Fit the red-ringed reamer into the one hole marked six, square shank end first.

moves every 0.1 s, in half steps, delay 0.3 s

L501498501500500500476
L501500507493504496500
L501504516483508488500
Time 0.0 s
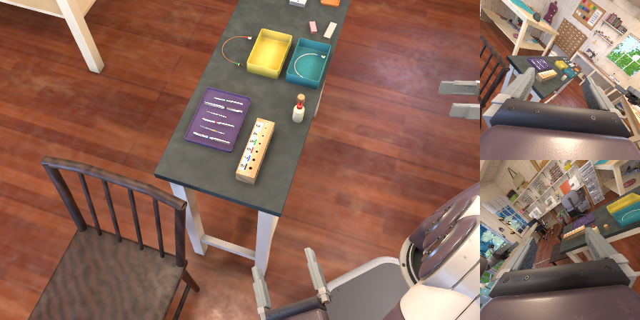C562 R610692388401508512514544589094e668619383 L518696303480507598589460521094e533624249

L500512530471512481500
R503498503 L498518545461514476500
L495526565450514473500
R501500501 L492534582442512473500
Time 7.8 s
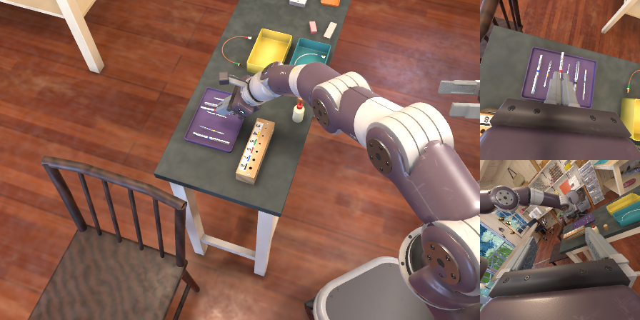C562 R610692389401508512514544589094e668618382 L485741419441579520526495596005e544653359

L529478470533462453500
L526482475525468463500
L518486481518476475500
L515492484513482482500
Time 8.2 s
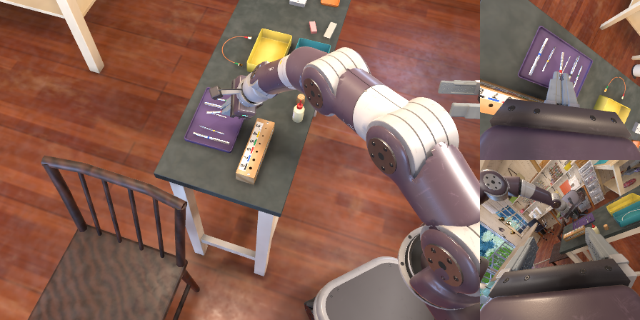C562 R610692389401508512514544589094e668619383 L490737415460587528499469595005e539638358

L513492485512482483500
L512492486512482483500
L518490481516474479500
L529484470524462467500
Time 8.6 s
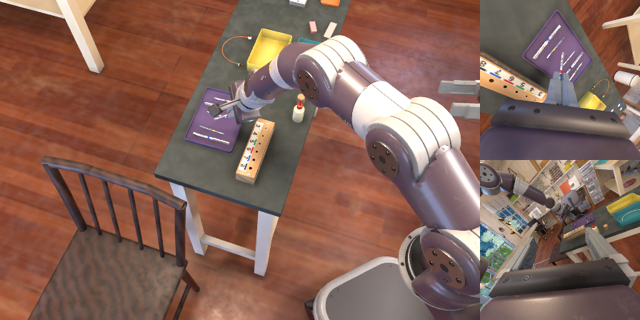C562 R610692389401508512514544589094e668619383 L494735411471589534477459588005e535629356

L537482463528452460500
L544486456530446456500
L538488456530444461500
L537488457530442464500
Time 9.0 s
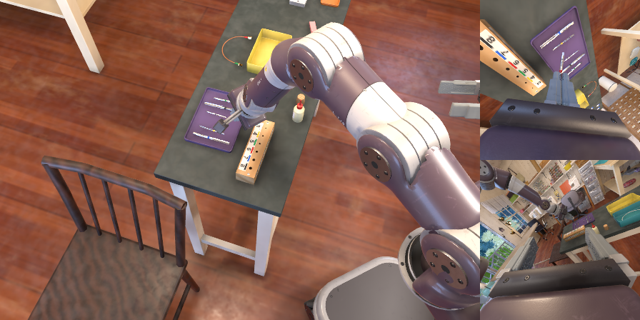C562 R610692389401508512514544589094e668619383 L498732407478588542450453573005e531622355

L535490459528440466500
L532492461528440468500
L528494463528440471500
L525496463528438474500
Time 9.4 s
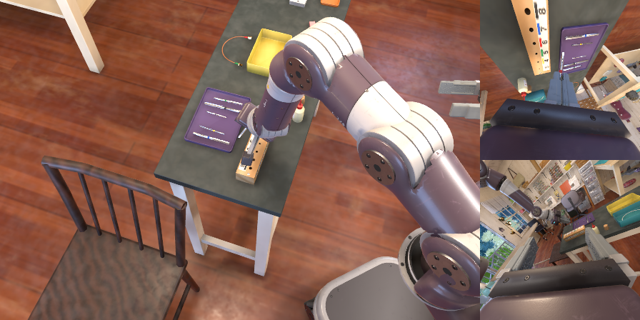C562 R610692389401508512514544589094e668619383 L506729398482583553414460532005e529616351

L524500464528436477500
L520502465529436481500
L515504469527440485500
L512506475526446490500
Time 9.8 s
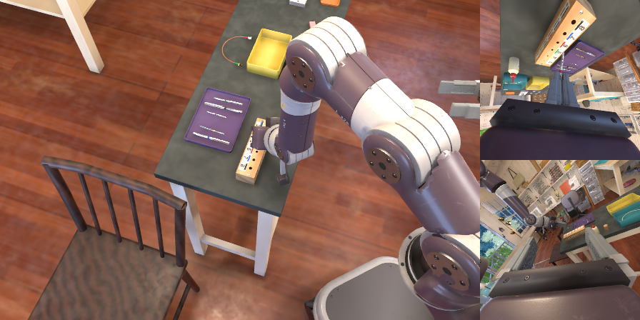C562 R610692389401508512514544589094e668619383 L511728391472575560404478482005e530616351

L509506481520456492500
L506506489513470496500
L503504494508482500500
hold
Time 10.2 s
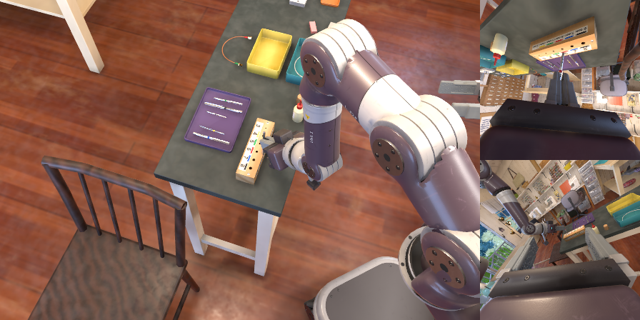C562 R610692389401508512514544589094e668619383 L514729385454567558419496441005e536621356

hold
hold
hold
hold
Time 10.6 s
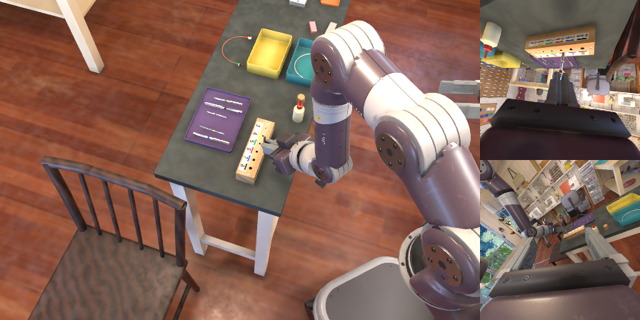C562 R610692389401508512514544589094e668619383 L515730384448565556426500432005e540625359

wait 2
L494504508
L487508518501500499500
L484510521
L485512519
L490510515
L493506510503500500500
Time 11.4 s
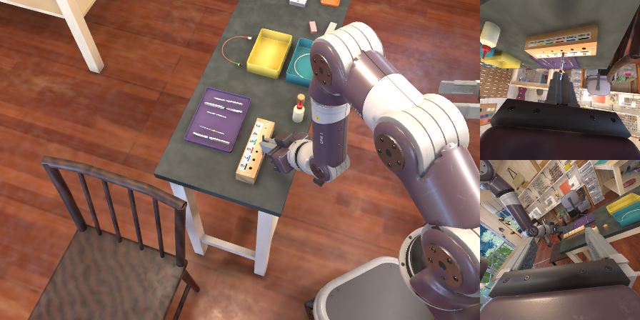C562 R610692389401508512514544589094e668619383 L513731386448564556426500432005e540626359

L497502503
hold
hold
hold
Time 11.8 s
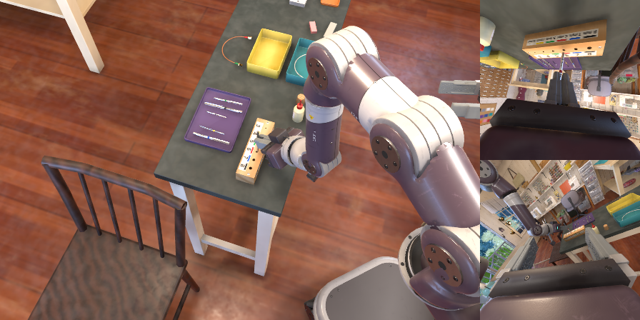C562 R610692389401508512514544589094e668618383 L511734390449564557426501432005e539628359

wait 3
L499504499
L499506499
L500504497
L501502499
hold
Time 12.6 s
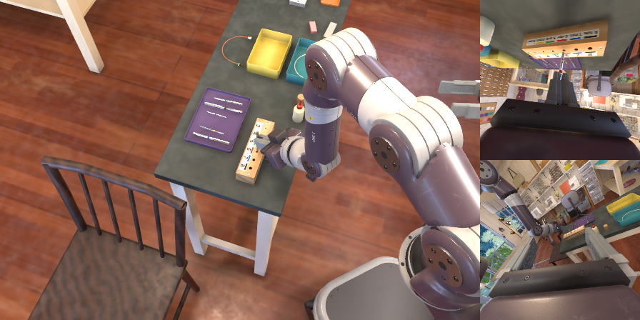C562 R610692389401508512514544589094e668619383 L510734390449564557426501432005e539629359

L501500499
hold
L500500497
hold
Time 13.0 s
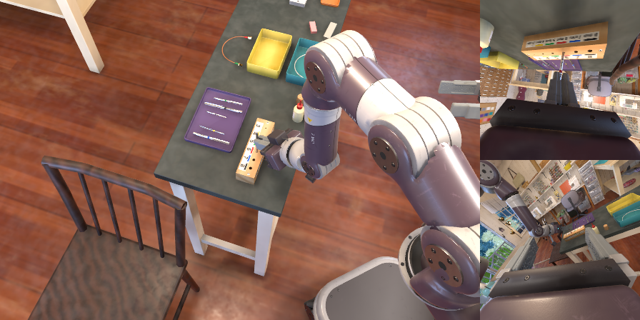C562 R610692389401508512514544589094e668619383 L510735390449564557426501432005e539630359

L500502497
hold
L501500499
L501500499
hold
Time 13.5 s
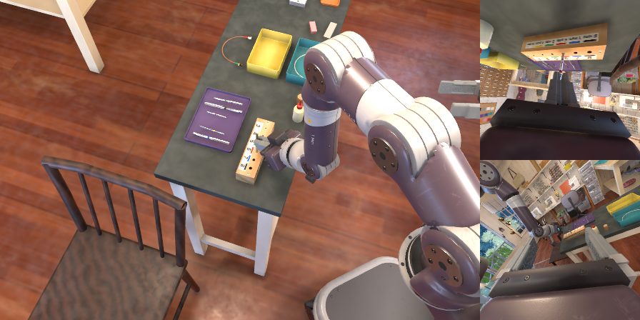C562 R610692389401508512514544589094e668619383 L510736390449564557426501432005e539630359

hold
hold
L499504499
L499512499
L501518499
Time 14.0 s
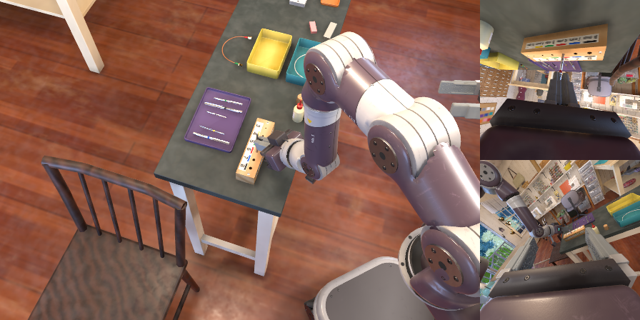C562 R610692389401508512514544589094e668619383 L510736390449564557426501432005e539631360

L501518499
L501518499
L500516497
L500512497
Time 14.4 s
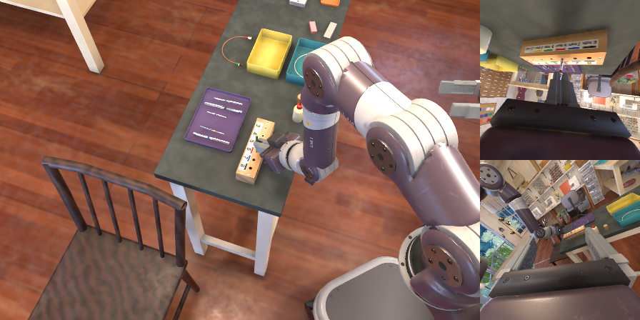C562 R610692389401508512514544589094e668619383 L510739390449564557426501432005e538633360

L500508497
L501506499
L501504499
hold
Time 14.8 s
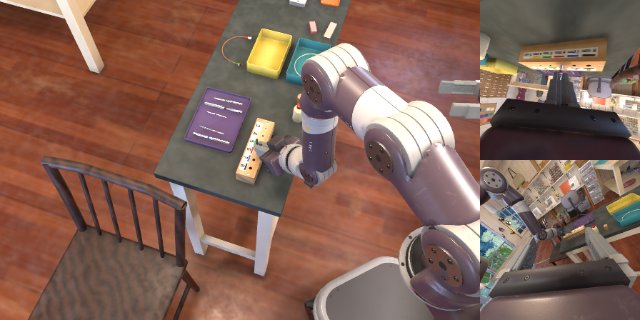C562 R610692389401508512514544589094e668619383 L510743390449564557426501433005e538637360

L500504497
hold
hold
L500502497
L500500497499500499535
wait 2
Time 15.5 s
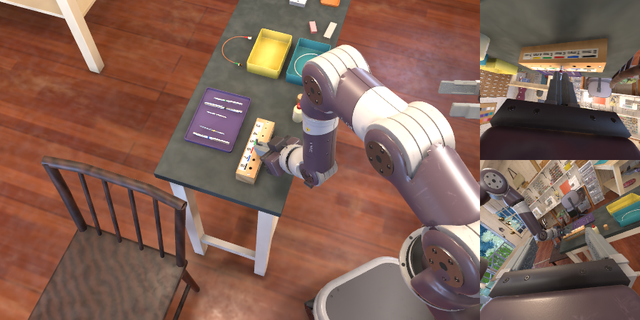C562 R610692389401508512514544589094e668619383 L510743390448563558426501432005e538638360

hold
L502496496
L506488492
L510478488
